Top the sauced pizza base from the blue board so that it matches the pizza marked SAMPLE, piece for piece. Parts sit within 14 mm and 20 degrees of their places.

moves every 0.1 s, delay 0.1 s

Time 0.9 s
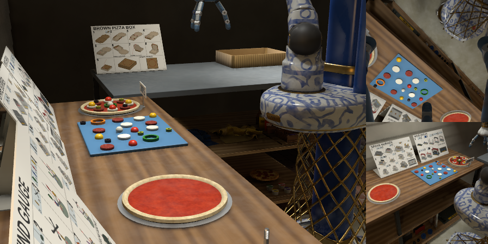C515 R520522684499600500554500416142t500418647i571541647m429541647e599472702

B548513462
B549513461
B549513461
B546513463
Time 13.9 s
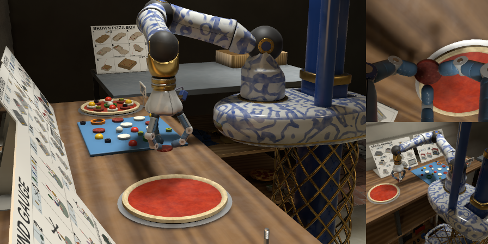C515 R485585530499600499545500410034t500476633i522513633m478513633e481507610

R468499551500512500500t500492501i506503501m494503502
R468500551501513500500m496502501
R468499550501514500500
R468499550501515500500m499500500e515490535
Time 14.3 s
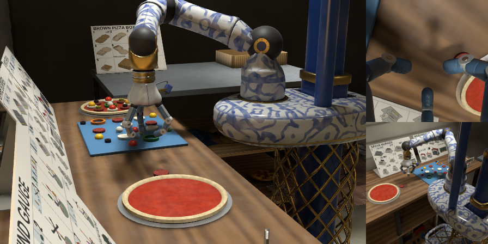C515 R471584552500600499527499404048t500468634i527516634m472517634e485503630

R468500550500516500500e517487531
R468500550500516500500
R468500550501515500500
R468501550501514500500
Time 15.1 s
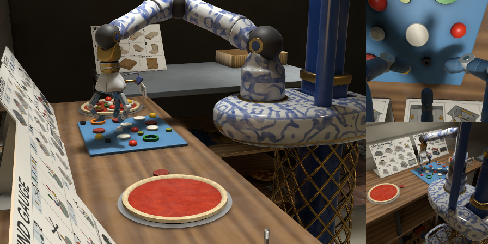C515 R441585600500600499480499402049t500467634i528517634m472517634e497502656

R473508543501508500500
R477509535501505500500e499504501
R484509524501503501500e499501499
R490508515
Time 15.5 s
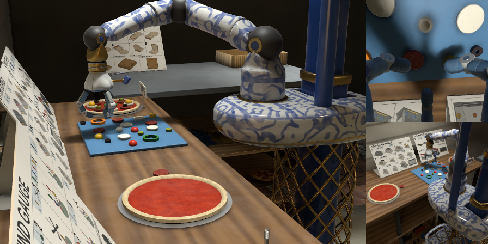C515 R431589616501600499470499405049t500467634i528517634m472517634e497505658

R495505507
hold
hold
hold
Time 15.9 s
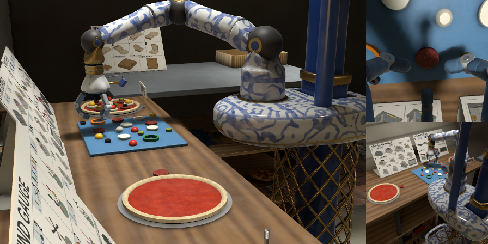C515 R428591621500600500469500405049t500467634i528517634m472517634e497507658

hold
R501510500
R502520500
R502522499e497505498
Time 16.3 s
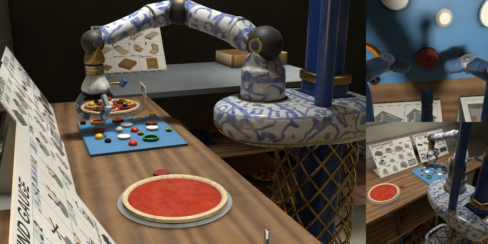C515 R428593621500600500469500405049t500467634i528517634m472517634e497507658

R501519499e496501495
R500514500e498499496
R500509501
hold
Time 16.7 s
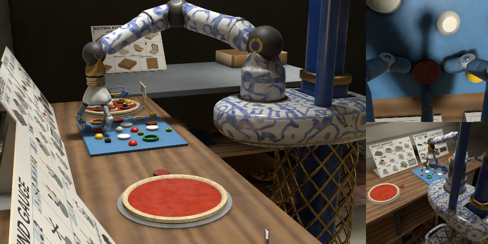C515 R428601620500600500469500405049t500467634i528517634m472517634e495509657

R500501500
Rt500502499i498498499m502499499
Rt500508499i493496499m507496499
Rt500511499i490494499m510494499
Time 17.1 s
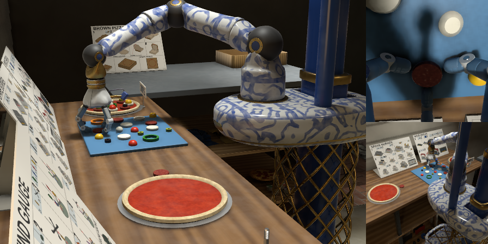C515 R428602621500600500469500405047t500469634i528516634m472516633e495509657

Ri491494499m510494499
Rt500502499i499499499m501499499
Rt500504497i497498497m503498497
R500501500t500505497i495497496m504497496
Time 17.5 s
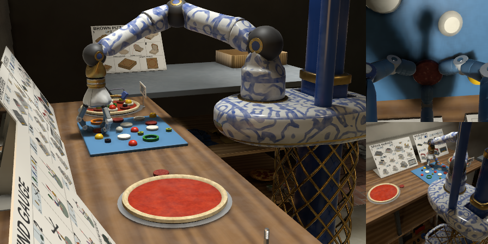C515 R428602621500600500469500405035t500475633i523513633m478513633e495509657

R500497500i495497497
R500491499t500505498i494497497m506497497
R501482500i493496497
R501477501t500506497i493496496m507496496
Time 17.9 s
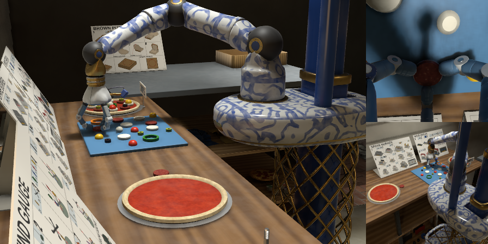C515 R428599620500600500469500405034t500476633i522513632m478513632e495508657

R500484500
hold
hold
hold
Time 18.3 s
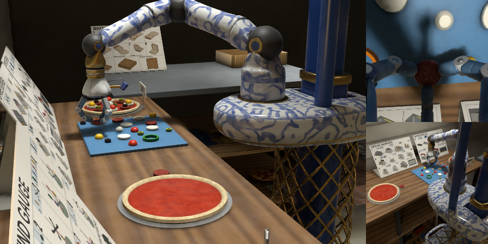C515 R429594620500600500469500405033t500477633i522513632m478513632e497505657

R504493494
R509486486500499500500
R516485475500496500500
R521487464500493500500
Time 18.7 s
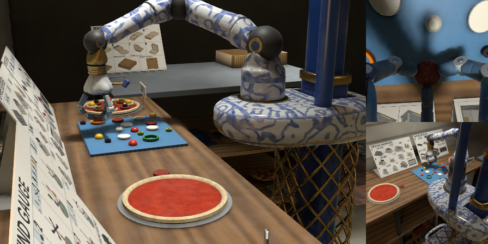C515 R431590616499600500470500404033t500477633i522513632m478513632e497502656

R527489455500490499500
R531490449499488499500
R533492446499485500500
R533495446500483500500
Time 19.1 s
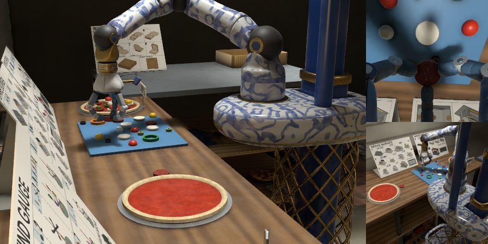C515 R444585595499600500487500401033t500477632i521512632m478513632e497496651

R533497445500482499500
R532498446499481499500
R532499446499480499500
R533499446500480499500i493497497
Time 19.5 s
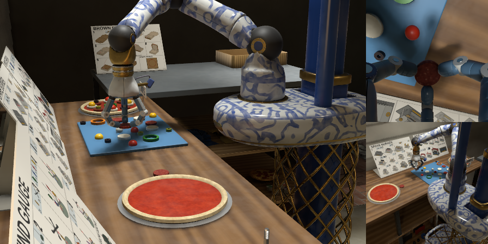C515 R458584571499600500515500401033t500477632i521512632m478513632e493493641

R533499445500479500500
R533500445499479500500
R533500446499479499500
R533500446500479499500
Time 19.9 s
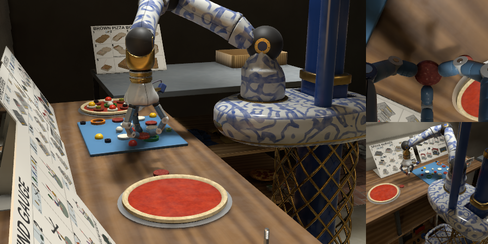C515 R474584543500600500549500413032t500477632i521513632m478513632e486494619

R532500446500480500500
R531500448499481500500
R526501458499485500500e494523465
R518502472499491500500e483556484
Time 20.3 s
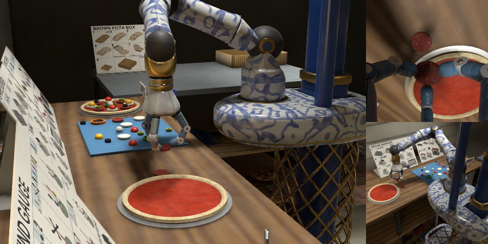C515 R487584523500600500570501429032t500477632i521513632m478512632e485497603

R508501486499496500500e483562496
Re493532500
hold
hold
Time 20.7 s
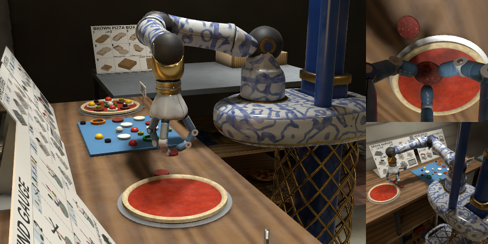C515 R490585518500600500574500433032t500477632i521513632m478512632e480516598

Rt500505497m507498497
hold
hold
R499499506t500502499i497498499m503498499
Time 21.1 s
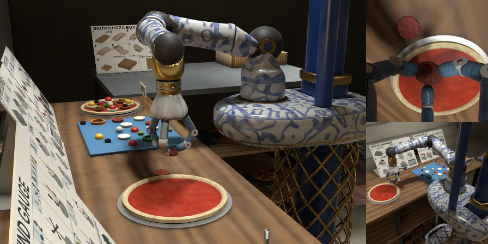C515 R490585518500600500574500433032t500478632i521513632m479513632e480517598

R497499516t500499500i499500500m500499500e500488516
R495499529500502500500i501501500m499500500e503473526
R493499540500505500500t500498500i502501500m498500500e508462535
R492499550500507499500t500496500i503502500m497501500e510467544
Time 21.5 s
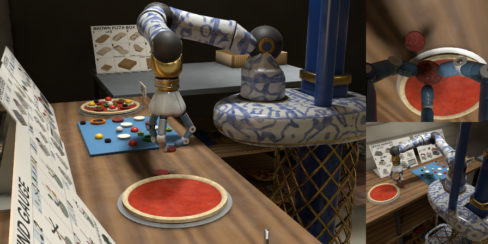C515 R488585527499600499572500431033t500477632i521513632m479513632e480511605

R491498557500509499500t500491502i507503502m493504503
R490499561500510499500m494503502
R490500562501511499500i505502501
R490499561501512499500e521494556
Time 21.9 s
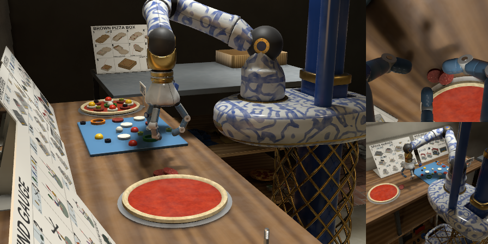C515 R484584555500600499560499420048t500468634i527516634m472516634e488499634

R490499562501513500500t500499500i501500500e525497556
R489500562501514500500
R489500561501514499500
R490500561501513499500
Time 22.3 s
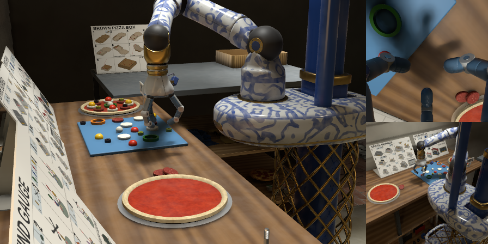C515 R480584579500600499545499411049t500467634i528517634m472516634e497498652

R490501561501513500500e538501542
R490502560501513500500e538504538
R490503561501512500500
R490504561501511500500
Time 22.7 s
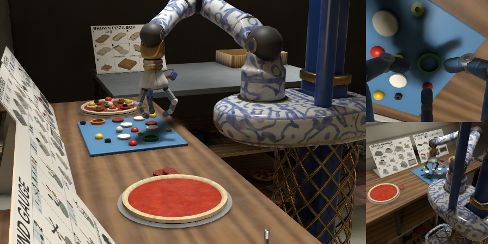C515 R475585607500600499526499404050t500467634i528516634m472516634e514498671

R490505560501510500500
R490507556501508500500e528507518
R492508547501506500500e521510514
R494509534e513504507
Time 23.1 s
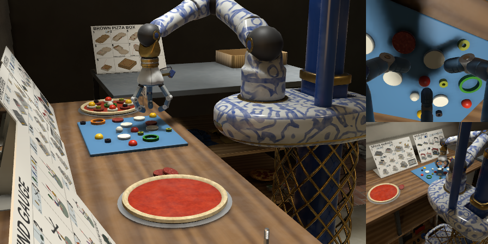C515 R471588632500600499513499401050t500467634i528516634m472516634e530500682

R496510523501501500500e505495500
R497507512e500492497
R499503504e500495498
hold
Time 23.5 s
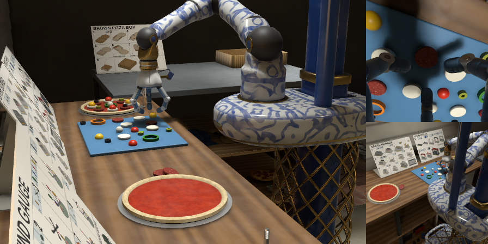C515 R470591641500600500511499401050t500467634i528516634m472516634e533500683

hold
hold
hold
R500509500
R501519501
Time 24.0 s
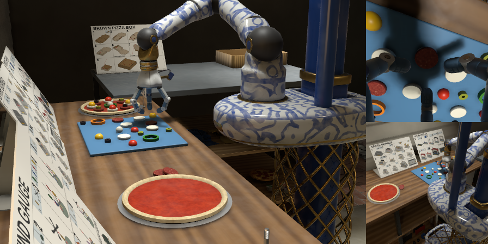C515 R470591641500600500511500401050t500467634i528516634m472516634e533499683

R501521500
R501518500e494503499
R500514500e494498497
R500509500e495495496
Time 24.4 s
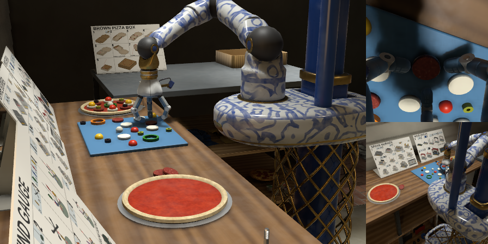C515 R470600641500600500511500401050t500467634i528516634m472516634e531502683

Re498497498
hold
Rt500503499i498499499m502499499
R500500500t500508499i493496499m507496499
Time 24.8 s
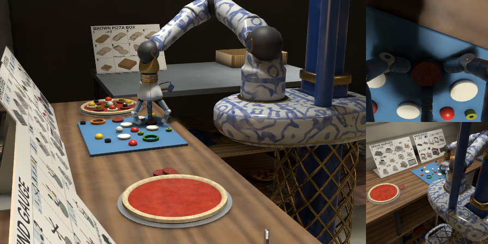C515 R470602641500600500511500401050t500467634i528516634m472516634e529502682

Rt500511499i490494499m510495499
Ri490494499m509495499
Rt500503499i499499499m501499499
Rt500504498i497498497m503498497
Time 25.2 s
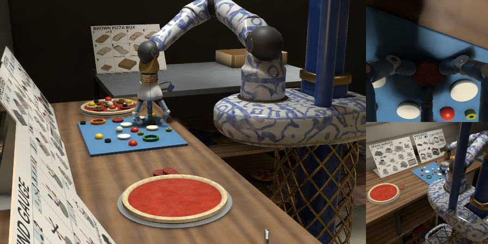C515 R470602641500600500511500401036t500475634i523513634m477513634e529501682

Rt500505497i495497496m505497496
R500497500
R500491500t500505498i494497497m506497497
R500483500i494496497m507496497
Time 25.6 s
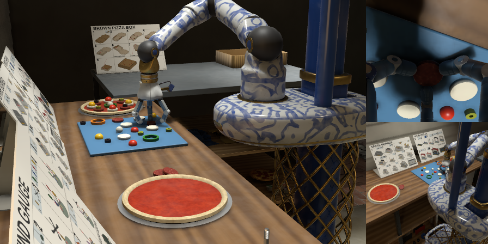C515 R470602641500600500511500401035t500476633i523513633m478513633e529501682

R500478500t500505497i493496496m507496496
R500484500
hold
hold
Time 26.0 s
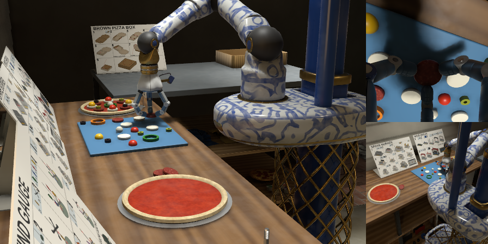C515 R470594641500600500511500401034t500476633i523513632m478513633e532497682

hold
R501493493
R502487484
R503485472500501500500
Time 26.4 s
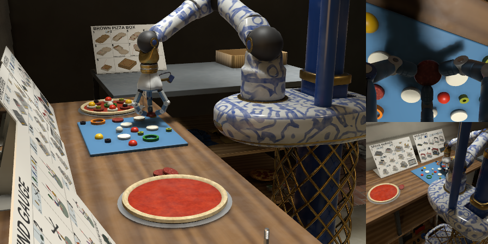C515 R470593640500600500511500401033t500477632i522513632m478513632e532496681

R503487460500503500500
R504489449500504500500
R506490442499504500500
R506492440499505500500t500505498i492497497m507496496
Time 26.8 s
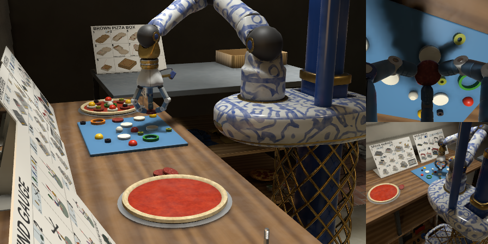C515 R472587623500600500507500400033t500477632i522512632m478513632e525490674

R506495440500506500500
R505496440500506500500
R505497440499507500500
R506498439499507500500
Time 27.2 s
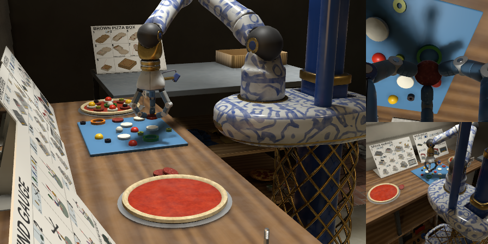C515 R474584596499600501499501400033t500477632i521513632m478513632e510486659

R506499439499507500500
R506500439499508500500e472505455
R505500440499508500500
R505500439499507500500
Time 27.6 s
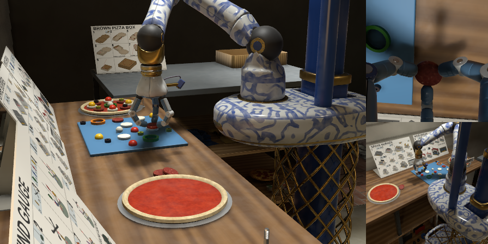C515 R477584569500600501487501401032t500478632i521513632m478513632e497486639

R506499439499507500500
R506499440499508501500
R505500441499507501500
R504500449499506501500
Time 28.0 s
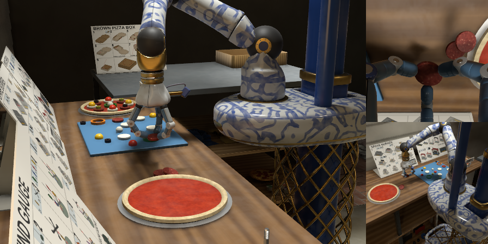C515 R479584542500600500475500403032t500478632i520513632m479512632e489489615

R504500457499505501500e496513465
R505501461499503500500e484542476
R506502468e472585490
R500501483499502501500e478585498
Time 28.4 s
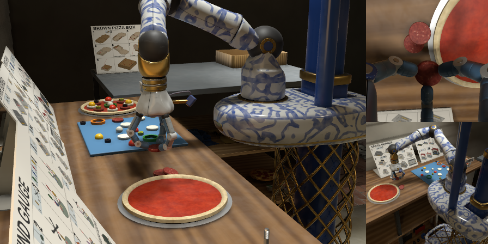C515 R482584521501600500468501405032t500477632i520513632m479512632e485499599

R496500496499503501500e492544501
hold
hold
R499500501500500501500
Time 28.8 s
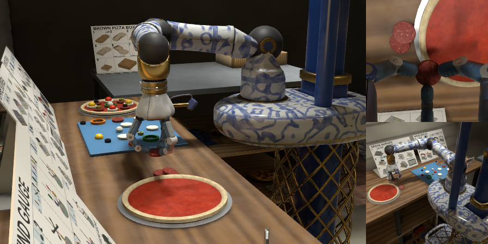C515 R482584517501600500466500406032t500477632i521513632m479512632e479522598

R499500501
hold
hold
Rt500505497i494496496m507497497
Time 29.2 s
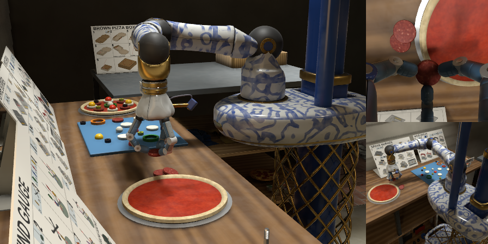C515 R482584517500600500466500406031t500477632i521513632m479512632e479521598

hold
R500499502t500504498i495497497m505498498
R497499510t500501499i498499499m501499499e500491509
R493499520500501500500t500499500i500501500m499500500e500484519
